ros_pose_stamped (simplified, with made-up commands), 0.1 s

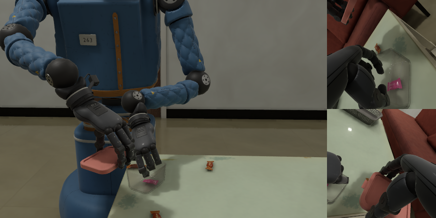R 632 134 148, -11 8 -99, 49 87 2, 79, tips 16 -3 125, 28 93 127, 6 93 125, -17 94 121. L 521 208 40, 4 34 -94, -99 -12 -9, 11, tips 17 -27 107, 26 -65 109, 6 -44 74, -13 -40 66. Camera 1277 289 436, -96 -6 -27, -6 100 -1
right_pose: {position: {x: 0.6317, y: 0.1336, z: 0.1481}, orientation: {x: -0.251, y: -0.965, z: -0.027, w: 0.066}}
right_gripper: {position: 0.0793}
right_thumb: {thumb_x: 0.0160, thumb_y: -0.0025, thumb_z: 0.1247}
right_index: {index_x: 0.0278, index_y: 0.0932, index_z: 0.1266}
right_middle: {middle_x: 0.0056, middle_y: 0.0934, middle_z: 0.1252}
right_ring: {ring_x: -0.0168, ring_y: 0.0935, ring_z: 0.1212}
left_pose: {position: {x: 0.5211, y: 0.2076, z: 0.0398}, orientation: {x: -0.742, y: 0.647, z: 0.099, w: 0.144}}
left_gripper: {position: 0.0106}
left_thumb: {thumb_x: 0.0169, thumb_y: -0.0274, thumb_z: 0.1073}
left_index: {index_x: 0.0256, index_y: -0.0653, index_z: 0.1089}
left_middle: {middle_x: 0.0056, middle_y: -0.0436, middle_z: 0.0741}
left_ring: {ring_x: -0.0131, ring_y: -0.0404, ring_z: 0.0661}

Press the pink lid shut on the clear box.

right_pose: {position: {x: 0.6316, y: 0.1338, z: 0.1483}, orientation: {x: -0.251, y: -0.965, z: -0.027, w: 0.066}}
right_gripper: {position: 0.0642}
right_thumb: {thumb_x: 0.0184, thumb_y: 0.0410, thumb_z: 0.1234}
right_index: {index_x: 0.0278, index_y: 0.0710, index_z: 0.1274}
right_middle: {middle_x: 0.0051, middle_y: 0.0774, middle_z: 0.1239}
right_ring: {ring_x: -0.0178, ring_y: 0.0856, ring_z: 0.1212}
left_pose: {position: {x: 0.5209, y: 0.2078, z: 0.0405}, orientation: {x: -0.742, y: 0.647, z: 0.099, w: 0.144}}
left_gripper: {position: 0.0107}
left_thumb: {thumb_x: 0.0169, thumb_y: -0.0266, thumb_z: 0.1074}
left_index: {index_x: 0.0253, index_y: -0.0652, index_z: 0.1088}
left_middle: {middle_x: 0.0056, middle_y: -0.0436, middle_z: 0.0748}
left_ring: {ring_x: -0.0133, ring_y: -0.0404, ring_z: 0.0655}
